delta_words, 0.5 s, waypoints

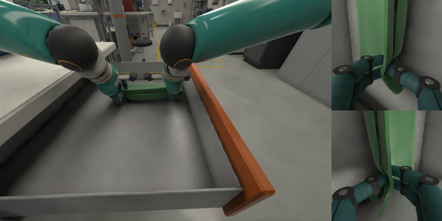R 20 231 393, -2 76 65, -4 -65 76, 0, tips 0 -7 142, 12 8 145, -12 9 145. L -162 233 382, 0 77 64, 3 64 -77, 0, tips 0 5 141, 12 -9 145, -12 -9 145. Base. Head 0 40. Camera 916, 0 64 77, 100 0 0

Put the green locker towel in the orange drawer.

R down 11 near 8 tipaway 0t500523485i500481491m500480490 L right 1 down 12 near 8 tipaway 0t500481488i500519490m500519490 B500500500
